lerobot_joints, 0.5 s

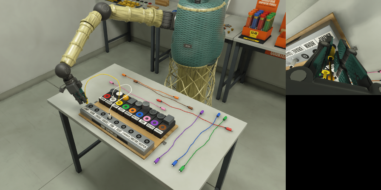R joints 115 36 25 62 -26 -72 -124, 873 -464 107, -17 28 -94, -87 -49 1, 14. Torso joints 692. Base. Camera 1792 376 1034, -72 -34 -60, -41 91 -1
{"j1.pos": 114.8, "j2.pos": 35.9, "j3.pos": 24.9, "j4.pos": 61.7, "j5.pos": -26.1, "j6.pos": -72.3, "j7.pos": -124.3, "grip.pos": 13, "t1.pos": 692.4, "forward.pos": 0.0, "left.pos": 0.0, "turn_left.pos": 0.0}

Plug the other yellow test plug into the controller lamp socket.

{"j1.pos": 116.0, "j2.pos": 35.9, "j3.pos": 24.4, "j4.pos": 65.4, "j5.pos": -26.5, "j6.pos": -69.6, "j7.pos": -122.5, "grip.pos": 0, "t1.pos": 692.5, "forward.pos": 0.2, "left.pos": 0.0, "turn_left.pos": 0.0}
